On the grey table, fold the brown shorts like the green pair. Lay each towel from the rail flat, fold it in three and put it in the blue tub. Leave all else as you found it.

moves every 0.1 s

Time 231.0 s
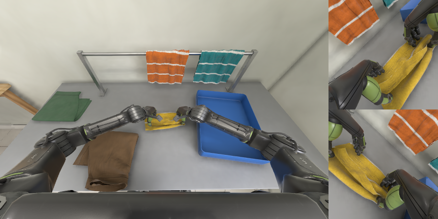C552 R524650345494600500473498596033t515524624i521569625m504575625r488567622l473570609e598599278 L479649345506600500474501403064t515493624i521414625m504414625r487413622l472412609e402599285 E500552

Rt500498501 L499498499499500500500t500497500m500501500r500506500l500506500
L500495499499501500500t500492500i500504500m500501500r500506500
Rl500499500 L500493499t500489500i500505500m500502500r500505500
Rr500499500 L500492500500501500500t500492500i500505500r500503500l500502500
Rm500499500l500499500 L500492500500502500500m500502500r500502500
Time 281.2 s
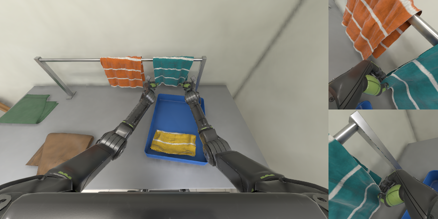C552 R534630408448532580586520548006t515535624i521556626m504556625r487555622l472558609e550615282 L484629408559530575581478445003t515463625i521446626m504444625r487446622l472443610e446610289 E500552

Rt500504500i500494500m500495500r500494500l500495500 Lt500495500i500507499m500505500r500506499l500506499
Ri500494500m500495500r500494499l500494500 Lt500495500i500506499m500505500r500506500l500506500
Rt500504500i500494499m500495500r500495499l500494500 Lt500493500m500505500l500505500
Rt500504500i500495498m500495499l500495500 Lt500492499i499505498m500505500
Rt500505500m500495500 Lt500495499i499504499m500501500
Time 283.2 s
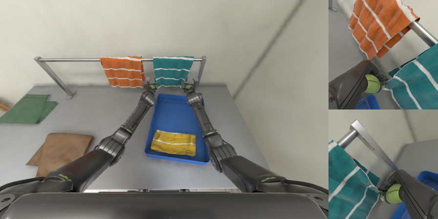C552 R535628400446533578584522549000t515540625i521550625m505549626r487547621l472549609e555618278 L484628401557533575582477447000t514459625i521450625m504450625r487453622l472451609e444614284 E500552

R502487476497498501500e528502492 L498488477497501500500
R503484477497498501500e528500493 L496485477496501500500e479503494
R503482477496498501500e522500494 L496482477497502499500e475500498
R503480479496498501500 L496480479497502499500e473496501
R502479480497497501500 L496479479496502499500e477495503
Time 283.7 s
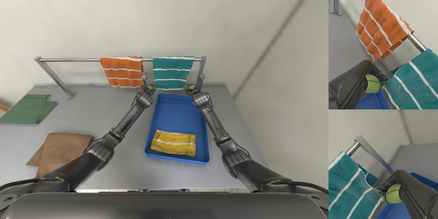C552 R536619388443537573582527550000t515540625i521550625m505549626r487547621l472549609e568619273 L482619389560537571580473447000t514459625i521450625m504450625r487453622l472451609e433616281 E500552

R502479480497498501500 L496477480497501499500e484497501
R502479481497499500500 L497478481497501499500
R503477482498499500500 L498478482497502499500
R502477483498498501500 L498477483e499500499
R501478485497498501500 L498478485498501500500e502500500
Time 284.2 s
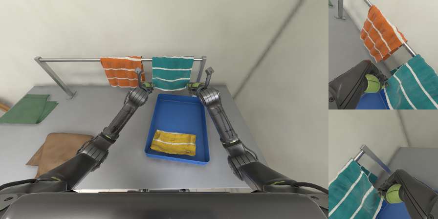C552 R537607378441540570580531551000t515540625i521550625m505549626r487547621l472549609e573619271 L481607379562540568579469446000t514459625i521450625m504450625r487453622l472451609e427616280 E500552

R501479487 L499480487497501500500
R500483490499499500500 L500483490498501499500
R499488493499499500500 L500488493
R500493496 L500493496
hold
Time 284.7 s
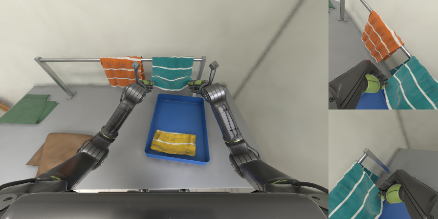C552 R537601374440542568580532551000t515540625i521550625m505549626r487547621l472549609e575617273 L480601375563542566578467446000t514459625i521450625m504450625r487453622l472451609e428615281 E500552

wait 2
L499499499
R499498498 L499498499
R500493497499500500500 L499494497499500500500
R500487495 L500487495
R500480493499499501500 L500480492499501500500
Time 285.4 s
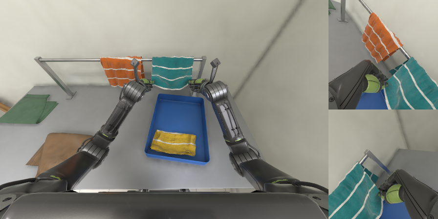C552 R537598373440542567580533551000t515540625i521550625m505549626r487547621l472549609e575617274 L480598374563542565578467447000t514459625i521450625m504451625r487453622l472451609e428614282 E500552

R500475491498499501500 L500475490499501500500e499491511
R501471489498499500500 L499471490498501499500
R501468489498499500500e503486517 L499468490498501499500
R500466490498499500500e502484519 L499467490498501499500e495480520
R500466491498499500500e499484520 L499467491498501500500e492477522
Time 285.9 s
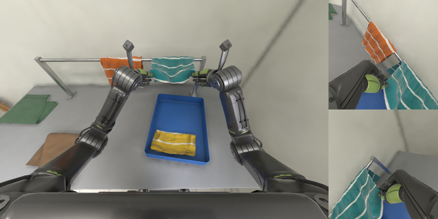C552 R538581368438544565579536550000t515540625i521550626m505549626r487547621l472549609e576611282 L480582369564544563576464447000t514459625i521450625m504451625r487453622l472451609e427608290 E500552

R499467492498499501500e497483521 L498466492498501500500e499479520
R499466492498499501500 L498466492498501499500e505481518
R500466493500499500500 L499466493e502479517
R499466494 L499466493501500500500e495474517
R498466494502500500500 L498466494502500500500e495475515
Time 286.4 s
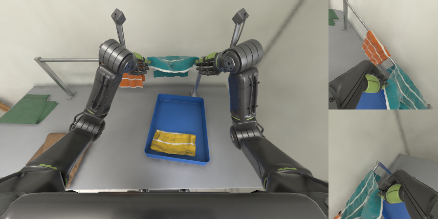C552 R537563364437544564578537551000t515540625i521550626m505549626r487547621l472549609e574600292 L479563365565544562576463446000t514459625i521450625m504451625r487453622l472451609e427595300 E500552

R498466494502500500500 L497466494502500500500e500479513
R497466494502500500500 L497466494502500500500e504479513
R497466495502500500500 L497466495502500500500e503477512
R497466496502500500500 L497466496502500500500e495472512
R497466496502500500500e501472514 L497466496502500500500e493470511
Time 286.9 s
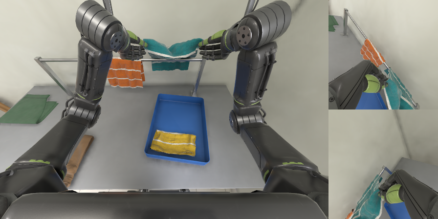C552 R536545362437542565578535552000t515540625i521550626m505549626r487547621l472549609e571587302 L478545363565542563576465445000t514459625i521450625m504450625r487453622l472451609e427581307 E500552

R496467497502500500500e510468511 L496467497502500500500e498474509
R497466498503500500500e514465509 L497465498503501500500e496472507
R497466498503500500500e510467508 L497466498503500500500e489468506
R496466498503500500500e505469507 L496467498503500500500e484465504
R495466498503499500500e501471506 L494467499503500500500e482464501
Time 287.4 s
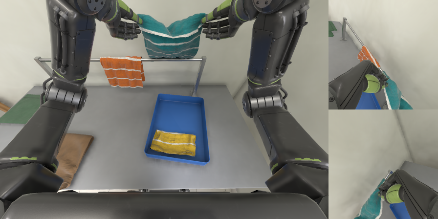C552 R534526362437539567578533554000t515540625i521550626m505549626r487547621l472549609e576569307 L476527363565539565576468443000t514459625i521450625m504450625r487453622l472451609e422564311 E500552

R495466498503499500500e500472505 L494466499503500500500e483464499
R494466499504500500500e504469503 L494466498503500500500e484465497
R494467499504500500500e508466500 L494467498503500500500e484466494
R496469498503500500500e508468499 L495469498503500500500e486468493
R496473498503500500500e505472498 L496472498503500499500e491475494
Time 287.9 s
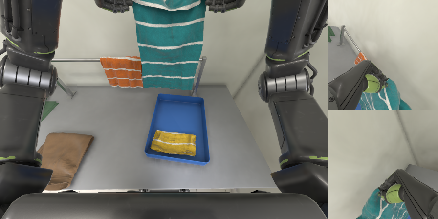C552 R531509362437535569578529556000t515540625i521550625m505549626r487547621l472549609e579552308 L473509363565535567576471442000t514459625i521450625m504450625r487453622l472451609e414545309 E500552

R496478499e504479498 L496478499e496483496
R497485499501500500500e503486498 L496485499502500500500
R499492499501500500500 L498492499
R500497498
hold
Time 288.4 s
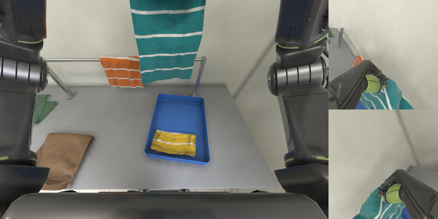C552 R530504362437534570578528556000t515540625i521550625m505549626r487547621l472549609e580544307 L472504363565533568576472441000t514459625i521450625m504450625r487453622l472451609e412539308 E500552

hold
hold
hold
hold
R500499499 L501499498
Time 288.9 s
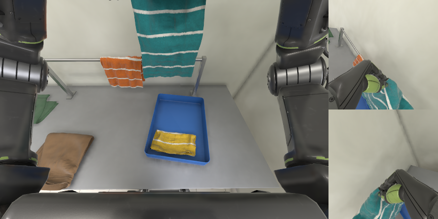C552 R530503362437534570578528556000t515540625i521550625m505549626r487547621l472549609e580544307 L472504363565533568576472441000t514459625i521450625m504450625r487453622l472451609e412539308 E500552

hold
hold
hold
B499502500
B497508500
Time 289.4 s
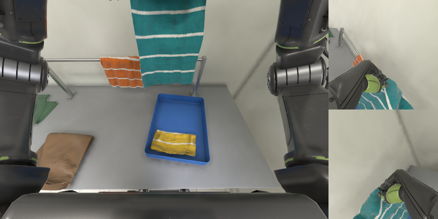C552 R530504362437534570578528556000t515540625i521550625m505549626r487547621l472549609e579544307 L472504362565533568576472441000t514459625i521450625m504450625r487453622l472451609e412539308 E500552

B494517500
L495499497 B490528500
B486538500
B482546500
B480552501
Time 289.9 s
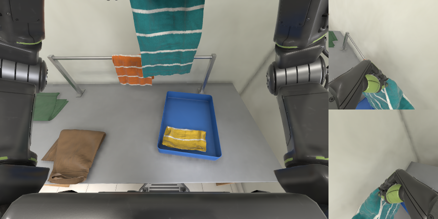C552 R529503361437534570578528557000t515540625i521550625m505549626r487547621l472549609e581544308 L471504362565533568576472441000t514459625i521450625m504450625r487453622l472451609e414539308 E500552

B479556501
B479557500
B479557500
B479556500
B480553500
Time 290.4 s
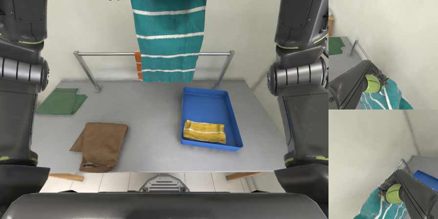C552 R530504362437534570578528556000t515540625i521550625m505549626r487547621l472549609e583545308 L472504363565533568576472441000t514459625i521450625m504450625r487453622l472451609e416539309 E500552

B482548500
B484541500
B488532500
B492523500
B495513500
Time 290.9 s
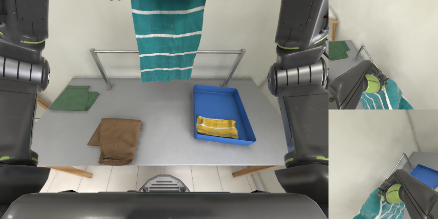C552 R531503362437534570578528556000t515540625i521550625m505549626r487547621l472549609e583545308 L473504363566533568576472441000t514459625i521450625m504450625r487453622l472451609e415539309 E500552

hold
hold
hold
hold
hold
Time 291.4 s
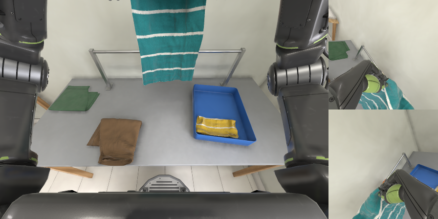C552 R530504362437534570578528556000t515540625i521550625m505549626r487547621l472549609e579545307 L472504363565533568576472441000t514459625i521450625m504450625r487453622l472451609e412539307 E500552

hold
hold
hold
hold
hold
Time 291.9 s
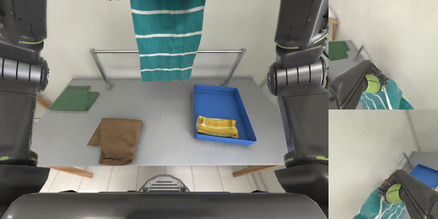C552 R530504362437534570578528556000t515540625i521550625m505549626r487547621l472549609e580544307 L472504363565533568576472441000t514459625i521450625m504450625r487453622l472451609e412539308 E500552

R500501503 L500501503
R499504507e505500498 L499504507
R499507512499500500500e508500497 L499507513499500500500
R501509517e506503498 L499509517
R500511520499500500500 L500511520499500500500
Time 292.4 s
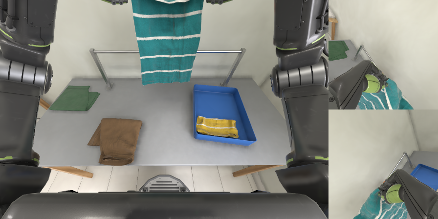C552 R530508369437534570578529556000t515540625i521550625m505549626r487547621l472549609e582545307 L472508370565534567576471441000t514459625i521450625m504450625r487453622l472451609e413542308 E500552

R500513521498500500500 L499513522498500500500
R500514521 L499513522498500500500
R500514521499500500500 L499514521
R500514520499500500500 L499514520499500500500
R499515519499500500500 L500514519
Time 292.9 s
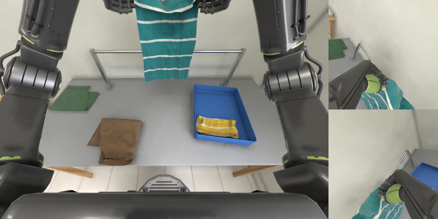C552 R530516381437537568578531555000t515540625i521550625m505549626r487547621l472549609e580550307 L472516382565537566576469442000t514459625i521450625m504450625r487453622l472451609e414546309 E500552

R500516519498500500500 L500515519499500500500
R500516519 L499516519498500500500
R500515519499500500500 L499516519498500500500
R500516518498500500500 L500516518498500500500e505503502
R500517517 L500517517498500500500e505504502
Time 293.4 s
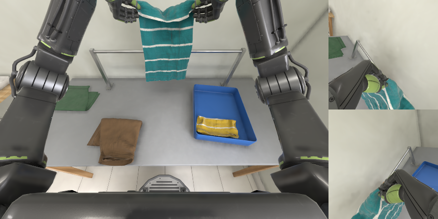C552 R530526392437539567577533554000t515540625i521550626m505549626r487547621l472549609e578553308 L472526394566539564575467443000t514459625i521450625m504450625r487453622l472451609e417549310 E500552

R500517517498501500500 L500517517498500500500e506504502
R500518516498501500500 L501518517498500500500
R500519516498500500500 L500519516498499500500
R500520516498500500500 L500519515498499500500
R501519515498500501500 L500519515498500500500
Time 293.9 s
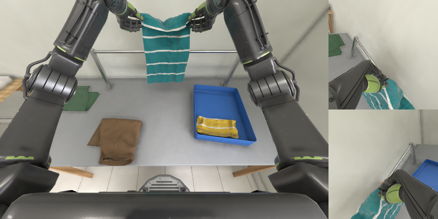C552 R530537402437542565578535553000t515540625i521550626m505549626r487547621l472549609e575557309 L472537403565542563576465445000t514459625i521450625m504450625r487453622l472451609e420553311 E500552

R501520515498500500500 L500520515498500500500
R500520515498500500500 L499520514498500500500
R499519513498500500500 L500519513498500500500
R500517510498501500500 L500517511498500500500
R501513507498501500500 L500513508
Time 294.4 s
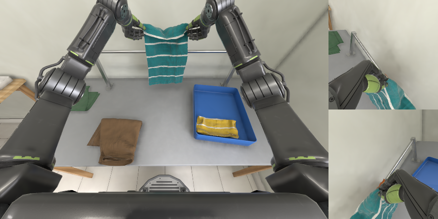C552 R531548410437545564578537551000t515540625i521550626m505549626r487547621l472549609e571560309 L472548411566545561576463446000t514459625i521450625m504450625r487453622l472451609e424556312 E500552

R500509505 L500509504499500500500
L500504501
R500500499
hold
hold
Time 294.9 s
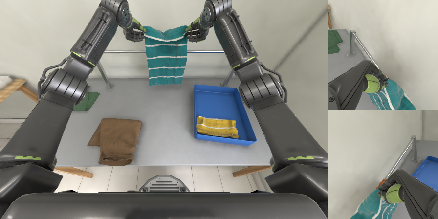C552 R531550412437545563578538550000t515540625i521550626m505549626r487547621l472549609e570560310 L472550413566545561576462446000t514459625i521450625m504450625r487453622l472451609e425557312 E500552

hold
hold
hold
L500498498
hold
hold
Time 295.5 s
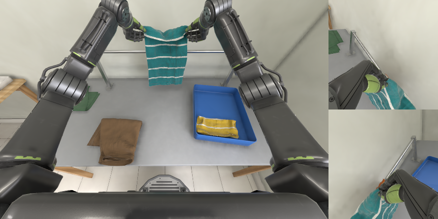C552 R531550412437545563578538550000t515540625i521550626m505549626r487547621l472549609e570560310 L472550413565545561576462446000t514459625i521450625m504450625r487453622l472451609e425557312 E500552

hold
hold
hold
hold
R500504500 L499504500
R501511501499500500500 L498511502499500500500
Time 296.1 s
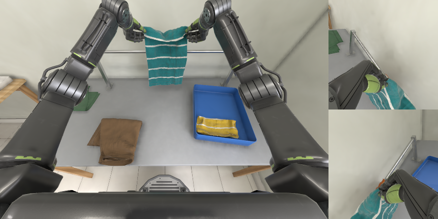C552 R531552412437545563578538550000t515540625i521550626m505549626r487547621l472549609e570561310 L472551413565545560576462446000t514459625i521450625m504450625r487453622l472451609e425557312 E500552

R501518502 L498518503
R501521502498500500500 L499522502498500500500
R501525501498500500500 L498526500e498510499
R501526498498500500500 L498527498498500500500
R501527492497500500500 L499526492497500500500
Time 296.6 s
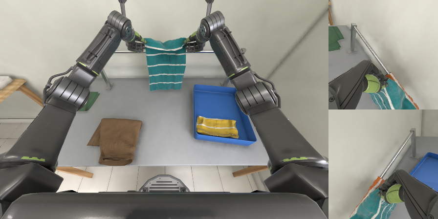C552 R531565413437548561578540549000t515540625i521550626m505549626r487547621l472549609e570567309 L471565414565548559576460448000t514459625i521450625m504450625r487453622l472451609e424563311 E500552

R500525486496500500500 L500524486496500500500
R500524481496500500500e511515493 L500524481496500500500
R500523478496500500500 L500523477496500500500
R500523477496500500500 L500522477496500500500
R500521478497500500500 L500521478496500500500
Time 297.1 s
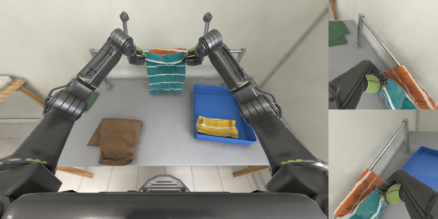C552 R531579402437552558578543546000t515540625i521550626m505549626r487547621l472549609e576577304 L471579404565552555576457451000t514459625i521450626m504451625r487453622l472451609e418572308 E500552

R500520477496500500500 L499521478496499501500
R500520477496500499500 L500520477497499501500e489511492
R499519476496500499500 L500519476497500501500
R500518475496501499500 L500518475496500500500
R500518475496501500500 L500518474496500500500
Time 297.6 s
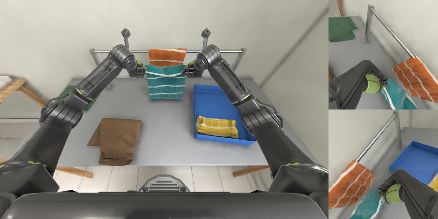C552 R531591390439557555579545541000t515540625i521550626m505549626r487547621l472549609e582585299 L471590391564556553577454455000t514459625i521450626m504451625r487453622l472451609e411580303 E500552

R500518475496500500500 L500518474496499501500
R500518474497500499500 L500518475496499501500
R499517474496500499500e509509490 L500517475496500501500
R500517475495500499500e508507491 L500517475496500501500
R500517475495501499500e506508491 L500517475495500501500
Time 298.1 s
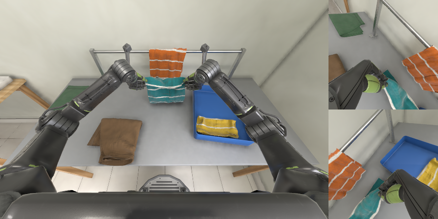C552 R531601376440562551580547537000t515540625i521550626m505549626r487547621l472549609e587592293 L470601377562561549578453460000t514459625i521450625m504451625r487453622l472451609e407586297 E500552

R500518475495501499500 L500517475494499501500
R499517475495500499500 L500517475494499501500
R499517475494500499500 L500517475495499501500e494506493
R500517475494501499500 L500517475495499501500e494505493
R500516475494501498500 L500516474494500502500
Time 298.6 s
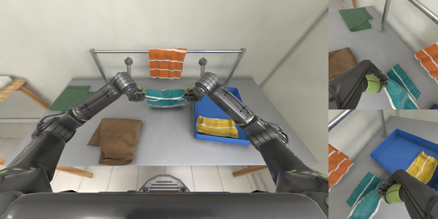C552 R530612363442568545581549531000t515540625i521550626m505549626r487547621l472549609e589597287 L470611364560567543580451466000t514459625i521450625m504451625r487453622l472451609e403590293 E500552

R500516474495501498500 L500516474494500502500
R500516474495501499500 L500516474494499501500
R500516474494500499500 L500516474495499501500
R500516474494500499500e505505492 L500516474495499501500
R500516474495501499500e505505491 L500516474494500501500
